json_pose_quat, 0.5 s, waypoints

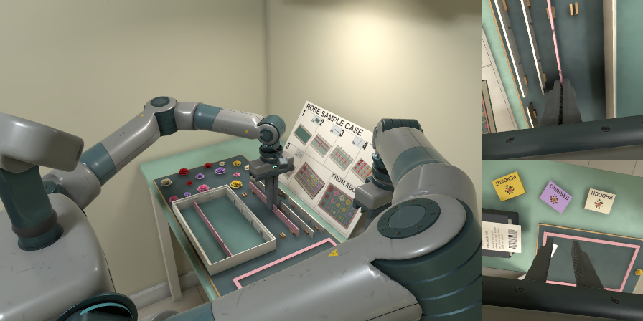R 627 -256 173, 0 0 -100, -99 13 0, 34. L 664 145 39, 0 0 -100, -99 15 0, 2. Base. Camera 76 -582 727, 48 73 -49, 82 -57 -5
{"right": {"position": [0.627, -0.256, 0.173], "rotation": [0.003, -0.659, 0.752, -0.001], "gripper": 0.034}, "left": {"position": [0.664, 0.145, 0.039], "rotation": [0.000, -0.653, 0.757, -0.002], "gripper": 0.002}, "base": [0.000, 0.000, 0.000]}

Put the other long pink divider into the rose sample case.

{"left": {"position": [0.618, 0.151, 0.093], "rotation": [0.001, -0.653, 0.758, -0.003], "gripper": 0.000}}
